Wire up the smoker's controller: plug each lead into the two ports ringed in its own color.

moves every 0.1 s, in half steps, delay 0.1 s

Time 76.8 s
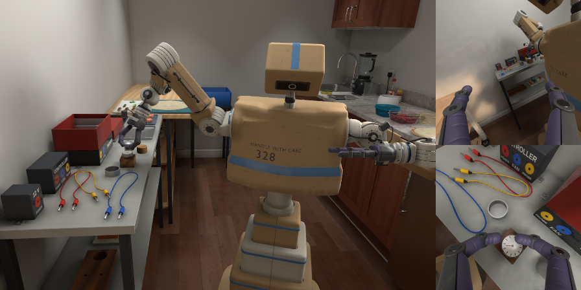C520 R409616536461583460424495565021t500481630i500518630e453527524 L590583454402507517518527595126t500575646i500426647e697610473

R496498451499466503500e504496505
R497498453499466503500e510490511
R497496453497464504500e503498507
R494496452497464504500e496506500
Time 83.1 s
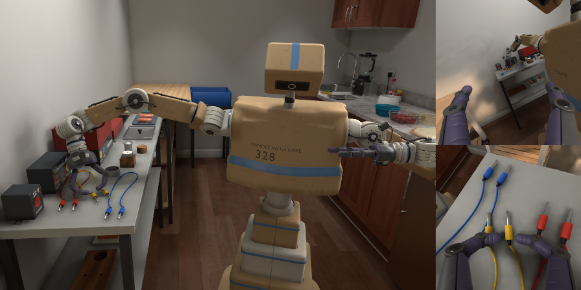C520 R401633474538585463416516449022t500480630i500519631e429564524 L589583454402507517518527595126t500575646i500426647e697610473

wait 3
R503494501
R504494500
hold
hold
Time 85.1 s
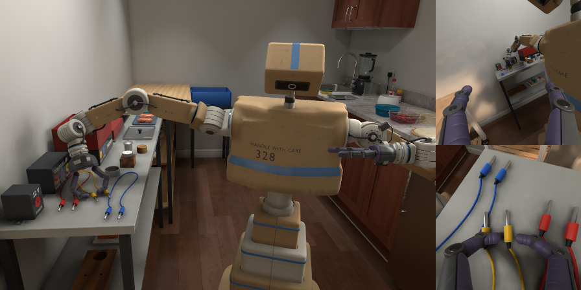C520 R401635474537585462415515449022t500480630i500519630e429564523 L589583454402507517518527595126t500575646i500426647e697610473

hold
R502498504t500504500i500497500
R500500504t500505500i500495500
Rt500505500
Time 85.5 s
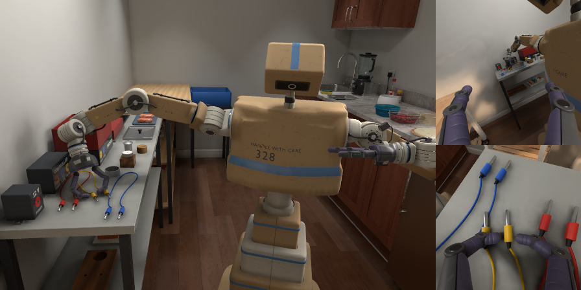C520 R401635474537585462415515449021t500481630i500519630e429564523 L589583454402507517518527595126t500575646i500426647e697610473

Rt500504500i500495500
Rt500503500i500495500
Rt500503500i500495500
R501494502t500499500i500499500
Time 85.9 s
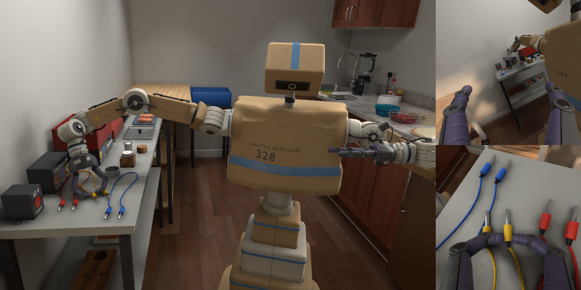C520 R401635474538585463415515449011t500486630i500513631e429564524 L590583454402507517518527595126t500575646i500426647e697610473

R502486504t500508494i500486491
R500470504500502500500t500516488i500475480
R499454507500506500500t500517489i500476482
R497450512498512501500t500513492i500480487
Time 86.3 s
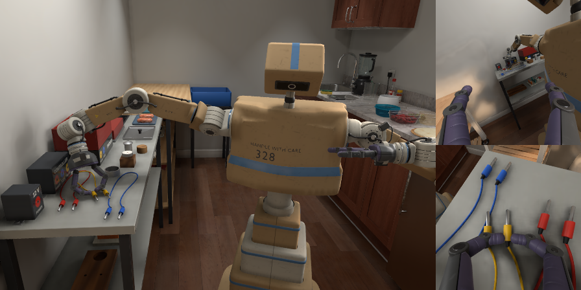C520 R401633474537585462415515450008t500486630i500511630e429563524 L589583454402507517518527595126t500575646i500426647e697610473

R495454518499520503500t500512492i500482489
R493460521499528503500
R492466524499534503500
R491472527498536501500
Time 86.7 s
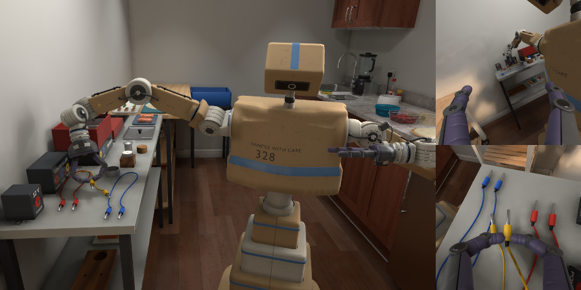C520 R399623477530585457408514463008t500486630i500511630e432554527 L589583454402507517518527595126t500575646i500426647e697610473

R491474527499536503500
R488474526501536502500
R490476525501536502500t500514490i500481487
R491480527502536504500t500512492i500482489
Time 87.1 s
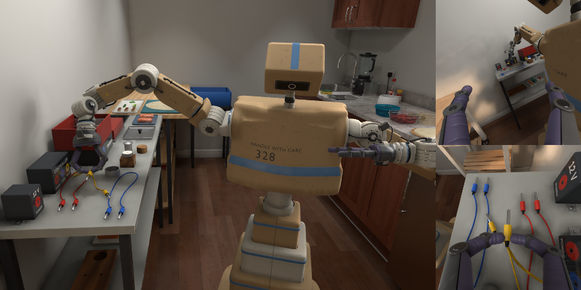C520 R396618483516585449401512490008t500486630i500511630e438543526 L589583454402507517518527595126t500575646i500426647e697610473

R490484525500536504500t500514490i500481487
R490488525500536504500t500512492i500482489e525474479
R490494525501536502500e523482469
R489496523501536502500e519488466
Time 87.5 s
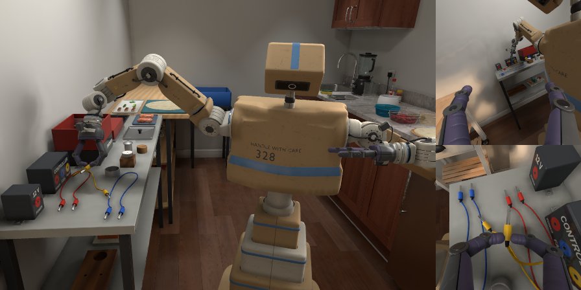C520 R392615488499585447402510518008t500486630i500511630e445535523 L589583454402507517518527595126t500575646i500426647e697610473

R489496523502536504500
R490496525502536504500
R490498525502536504500
R489498523501536502500
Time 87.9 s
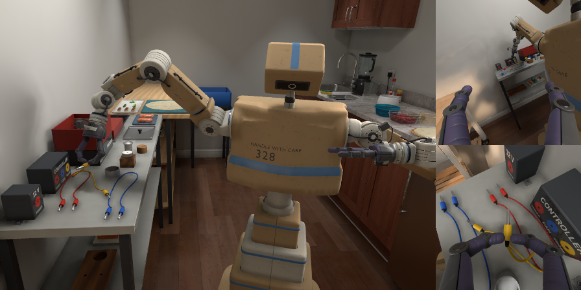C520 R389615493483585451411508544008t500486630i500511630e449532517 L589583454402507517518527595126t500575646i500426647e697610473

R489498523501536502500
R489498523504536503500
R489498523504536503500
R489500523502536504500t500513491
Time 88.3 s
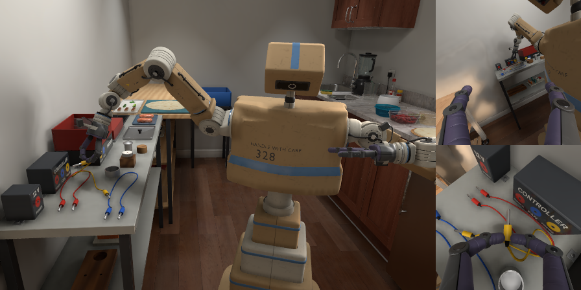C520 R386615498469585459426506567008t500486630i500511630e454530512 L589583454402507517518527595126t500575646i500426647e697610473

R489502523501536502500
R489504523503536501500e516500477
R487506524504538503500
R487504524504536503500
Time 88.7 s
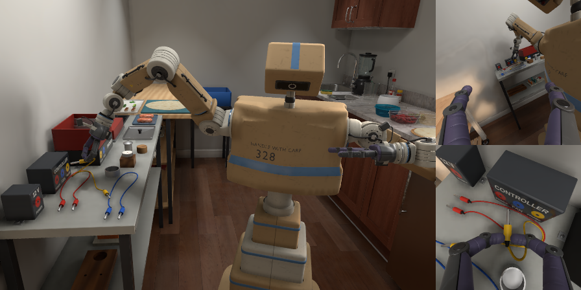C520 R383616503458585470447504585008t500486630i500511631e457529507 L590583454402507517518527595126t500575646i500426647e697610473

R488506521503536501500
R488508521503536501500
R488510521503534501500
R488518517503528501500
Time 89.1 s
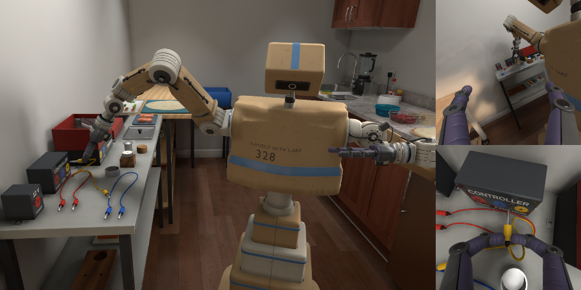C520 R380618509450585485473501596008t500486630i500511631e459532501 L590583454402507517518527595126t500575646i500426647e697610473

R490526511501520502500
R493528508501512502500
R496526506
R497516504500502500500
